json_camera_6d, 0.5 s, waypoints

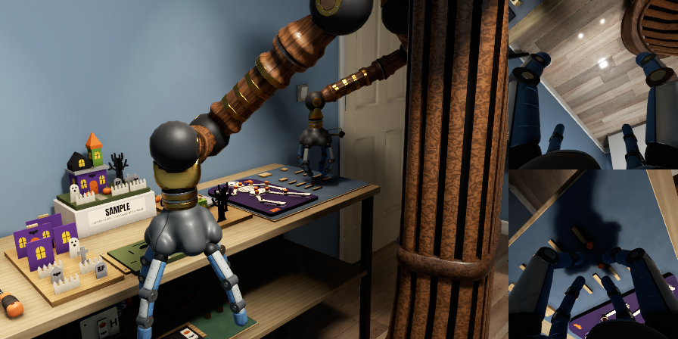R 251 4 1869, 4 97 26, -63 23 -75, 54, tips 0 -37 179, 37 0 179, 0 37 178, -38 0 179. L -116 233 818, 4 97 26, 53 -24 81, 195, tips 0 110 179, 110 0 179, 0 -110 179, -110 0 179. Base. Camera 559, -4 -97 -26
{"right": {"position": [0.251, 0.004, 1.869], "rotation": [0.778, 0.129, -0.615, -0.627, 0.226, -0.746], "gripper": 0.054, "thumb": [0.000, -0.037, 0.179], "index": [0.037, 0.000, 0.179], "middle": [0.000, 0.037, 0.178], "ring": [-0.038, 0.000, 0.179]}, "left": {"position": [-0.116, 0.233, 0.818], "rotation": [-0.845, -0.100, 0.525, 0.532, -0.240, 0.812], "gripper": 0.195, "thumb": [0.000, 0.110, 0.179], "index": [0.110, 0.000, 0.179], "middle": [0.000, -0.110, 0.179], "ring": [-0.110, 0.000, 0.179]}, "base": [0.000, 0.000, 0.000]}

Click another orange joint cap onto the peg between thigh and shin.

{"right": {"position": [0.234, 0.004, 1.851], "rotation": [0.777, 0.130, -0.616, -0.628, 0.227, -0.745], "gripper": 0.046, "thumb": [0.000, -0.033, 0.178], "index": [0.032, 0.000, 0.178], "middle": [0.000, 0.034, 0.177], "ring": [-0.033, 0.000, 0.178]}, "left": {"position": [-0.117, 0.234, 0.818], "rotation": [-0.845, -0.100, 0.525, 0.532, -0.242, 0.811], "gripper": 0.195, "thumb": [0.000, 0.110, 0.179], "index": [0.110, 0.000, 0.179], "middle": [0.000, -0.110, 0.179], "ring": [-0.110, 0.000, 0.179]}, "base": [0.000, 0.000, 0.000]}
